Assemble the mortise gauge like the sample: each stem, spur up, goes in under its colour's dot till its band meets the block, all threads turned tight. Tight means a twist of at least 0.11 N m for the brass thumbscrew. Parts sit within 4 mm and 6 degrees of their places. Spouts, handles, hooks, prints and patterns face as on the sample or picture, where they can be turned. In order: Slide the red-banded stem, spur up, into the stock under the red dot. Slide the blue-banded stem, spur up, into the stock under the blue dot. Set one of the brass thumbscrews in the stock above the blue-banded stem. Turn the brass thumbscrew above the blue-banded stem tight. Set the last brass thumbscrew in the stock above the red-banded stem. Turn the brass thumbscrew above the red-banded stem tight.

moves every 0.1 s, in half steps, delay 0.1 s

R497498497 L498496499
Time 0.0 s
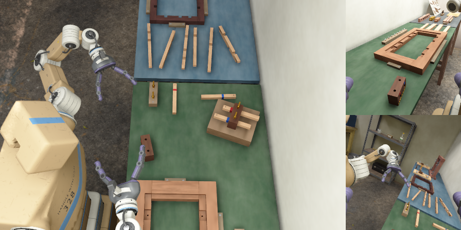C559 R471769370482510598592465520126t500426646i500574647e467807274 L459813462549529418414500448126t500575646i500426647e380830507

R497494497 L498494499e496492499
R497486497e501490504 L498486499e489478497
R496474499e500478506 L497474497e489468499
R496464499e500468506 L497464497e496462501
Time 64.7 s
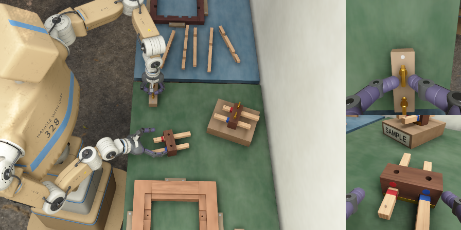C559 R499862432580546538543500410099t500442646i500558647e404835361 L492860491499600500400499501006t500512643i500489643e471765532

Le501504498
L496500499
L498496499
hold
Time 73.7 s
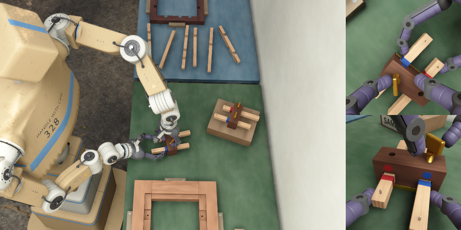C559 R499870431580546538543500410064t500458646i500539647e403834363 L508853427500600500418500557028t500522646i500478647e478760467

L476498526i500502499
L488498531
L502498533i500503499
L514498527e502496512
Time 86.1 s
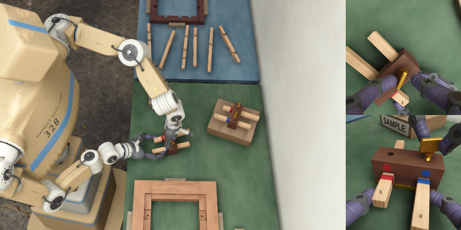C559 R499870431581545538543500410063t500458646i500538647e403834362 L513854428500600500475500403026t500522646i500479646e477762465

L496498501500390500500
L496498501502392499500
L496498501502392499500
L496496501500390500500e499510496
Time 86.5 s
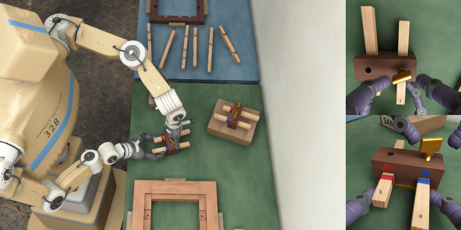C559 R499870431580546538543500410063t500458646i500538647e403834362 L513854428500600500551500414032t500525646i500476646e477767464

L497496503499388498500e503502503
L496496501502390499500e499500498
Re504498499 L494498500500388500500
Ri500478495 L494498500500392500500
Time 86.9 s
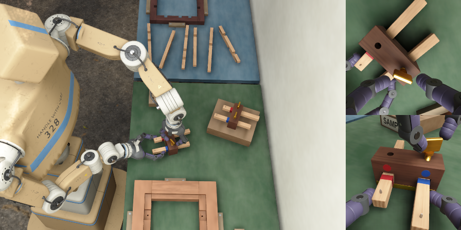C559 R499870431581545538543500410063t500458646i500538647e404836362 L513855428500600500597500477032t500525646i500476646e477767465

L497496503500396500500e496504495
L494504502500408500500
L496500501500434500500e498500494
L496498501500468500500
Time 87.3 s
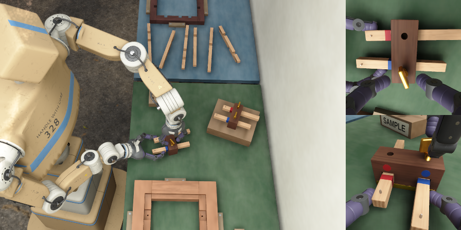C559 R499870431581546538543500410063t500458646i500538646e404834362 L513855428500600500592500540032t500525646i500476646e477767465

L496496501500490500500
hold
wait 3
L494500502500502500500t500495500i500504500
L496504501500504500500
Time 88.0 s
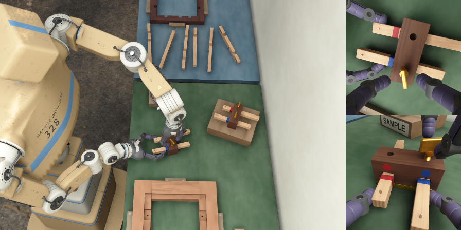C559 R499870431581546538543500410063t500458646i500538646e404834362 L513855428500600500585500553032t500525646i500476646e477767464

Lt500495500i500504500
Lt500495500i500504500
L494498502t500495500i500504500
Lt500495500i500504500
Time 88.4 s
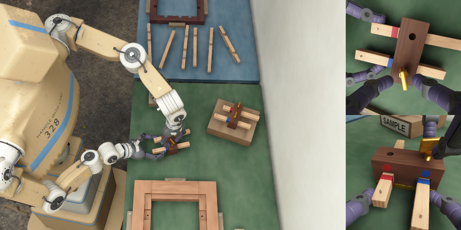C559 R499870431581546538543500410063t500458646i500538646e404834362 L513856428500600500586500552020t500517646i500481646e477768464

L494498502500504500500t500495500i500504500
L496496501500512500500t500495500i500504500
L496496501500530500500t500495500i500504500
L496496501500550500500t500501500i500504500
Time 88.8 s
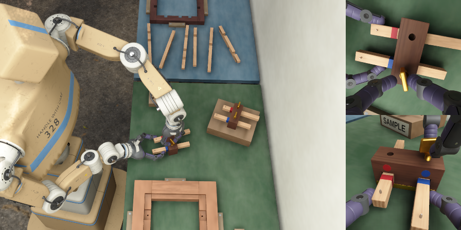C559 R499870431580546538543500410063t500458646i500538646e404834362 L513856428500600500588500548011t500512646i500485646e477767464

Ri500479496 L496496501499560498500t500501500i500504501
L494496502499560498500i500504501
L496498501500552500500i500505500
L496498501500542500500t500497499i500503499
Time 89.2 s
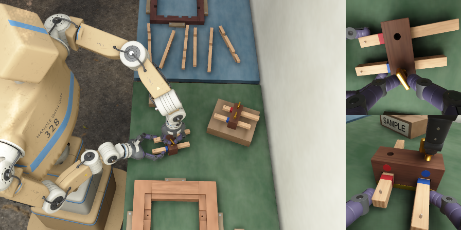C559 R499870431581546538543500410063t500458646i500538646e404834362 L513856429500600500600500506008t500513647i500489647e477765465

L496496501500524500500t500492497i500509496
Lt500488495i500514493
Lt500488495i500516492
Li500516492
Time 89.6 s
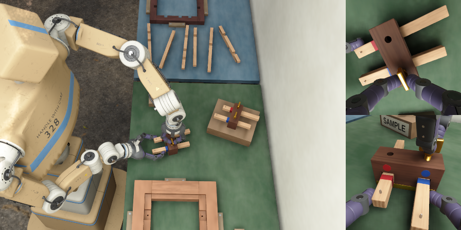C559 R499870431581546538543500410063t500458646i500538646e404834362 L513856429500600500600500491003t500510646i500491646e477764465

hold
L496496499500516500500i500515493
L496496499500550500500
L496496501500576500500
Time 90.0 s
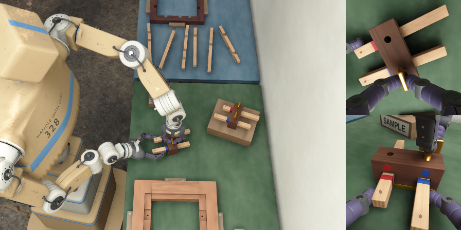C559 R499870431581546538543500410063t500458646i500538646e404834362 L513856428500600500598500482002t500510646i500491646e477764464

L496496501499584498500
L496496501499570498500e499498498
Re502500499 L496496501500538500500
hold
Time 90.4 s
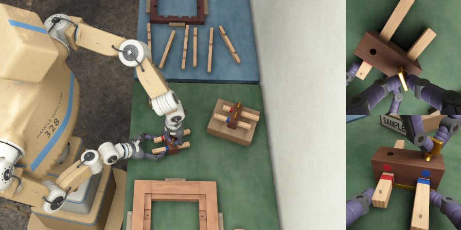C559 R499870431581545538543500410063t500458646i500538646e404834362 L513856428500600500578500438002t500510646i500491646e477762465

hold
hold
L496496501500542500500
L496496501500586500500e498500494
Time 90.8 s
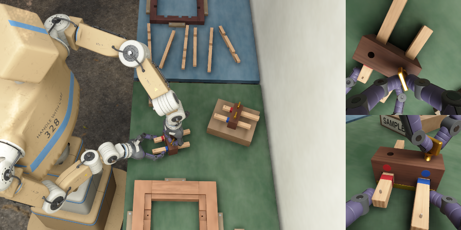C559 R499870431581546538543500410063t500458646i500538646e404834362 L513856428500600500573500432002t500510646i500491646e477762464

L496496501500604500500e498502494
L498496501500596500500e500504494
L498496501499564498500
L498496501499526498500
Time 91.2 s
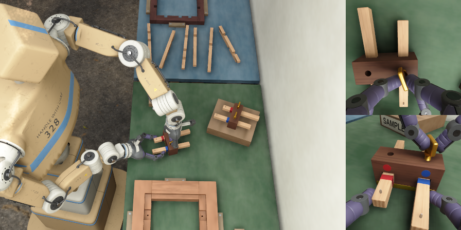C559 R499870431581546538543500410063t500458646i500538646e404835362 L513856429500600500513500401002t500510646i500491646e477762464

hold
hold
hold
L496496499500548500500e498508494
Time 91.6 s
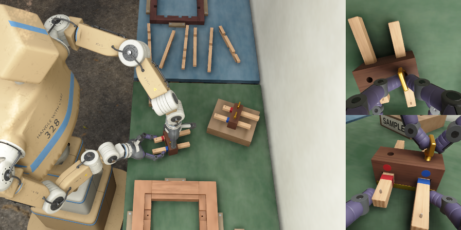C559 R499870431581545538543500410063t500458646i500538646e404835362 L513856429500600500508500400002t500510646i500491646e477762465

L496496499500598500500e498504494
L498496501500618500500e496500495
L496496501500612500500
L498496499500572500500
